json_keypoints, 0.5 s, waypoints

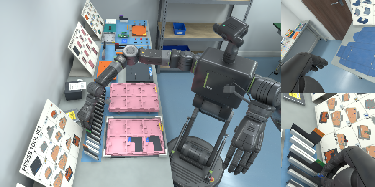R 550 -549 85, 0 0 -100, 100 2 0, 0, tips 15 41 124, 23 53 125, 7 52 125, -10 40 61, -21 40 56. L 607 165 487, 0 0 -100, -100 0 0, 96, tips 15 12 123, 21 -106 124, 4 -106 125, -13 -107 122, -28 -104 102. Base. Camera 1109 106 1095, -64 -37 -67, -53 85 4
{"right": {"points": [550.2, -549.4, 205.3, 540.2, -549.2, 85.3, 560.2, -548.8, 85.3], "thumb": [15.0, 41.0, 123.9], "index": [23.4, 52.5, 125.1], "middle": [6.9, 52.3, 125.4], "ring": [-9.7, 40.1, 61.2], "little": [-21.1, 39.9, 55.8]}, "left": {"points": [606.9, 165.0, 607.3, 548.6, 165.2, 487.5, 664.6, 165.1, 487.2], "thumb": [15.1, 12.0, 123.1], "index": [21.1, -105.7, 124.2], "middle": [4.0, -106.2, 125.3], "ring": [-12.5, -106.9, 121.5], "little": [-28.1, -104.4, 102.2]}, "base": [0.0, 0.0, 0.000]}

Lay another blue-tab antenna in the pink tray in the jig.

{"right": {"points": [548.3, -544.9, 230.3, 537.6, -544.9, 110.4, 557.6, -544.6, 110.3], "thumb": [16.0, 52.9, 119.1], "index": [22.4, 48.0, 123.6], "middle": [5.5, 46.2, 122.0], "ring": [-9.7, 40.6, 58.0], "little": [-21.3, 40.9, 52.9]}, "left": {"points": [607.4, 164.4, 607.6, 549.1, 164.4, 487.7, 665.1, 164.4, 487.4]}, "base": [0.0, 0.2, 0.001]}
